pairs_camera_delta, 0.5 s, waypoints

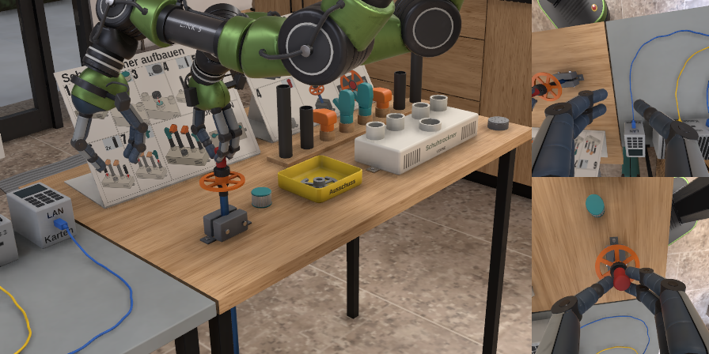R -87 -47 1388, 15 92 36, 70 16 -70, 13, tips 0 -17 145, 12 15 147, -12 10 146. L -245 -32 1227, 11 89 44, -83 33 -45, 36, tips 0 27 145, 12 -26 147, -12 -27 146. Base. Camera 685, -5 -91 -41

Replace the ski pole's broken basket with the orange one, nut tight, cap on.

R: position x=+5 y=-41 z=-14 rotation rx=+0.0 ry=-0.6 rz=-0.3 grip=+42 thumb thumb_x=+0 thumb_y=-20 thumb_z=+1 index index_x=+0 index_y=+20 index_z=+0 middle middle_x=+0 middle_y=+25 middle_z=+0 | L: position x=+0 y=+0 z=+0 thumb thumb_x=+0 thumb_y=+0 thumb_z=+0 index index_x=+0 index_y=+0 index_z=+0 middle middle_x=+0 middle_y=+0 middle_z=+0 | base forward=+0 left=+0 turn_left=+0.0
